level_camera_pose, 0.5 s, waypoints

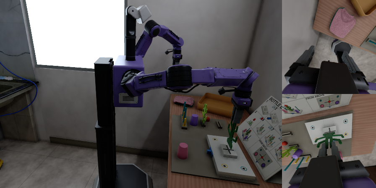R 470 415 760, 0 100 0, -16 0 -99, 19. L 305 347 1515, 0 100 0, 3 0 -100, 94. Base. Camera 639, 1 37 93, 100 -3 0
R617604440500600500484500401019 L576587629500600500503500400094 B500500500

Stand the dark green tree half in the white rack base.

R617607438500600500484500401011
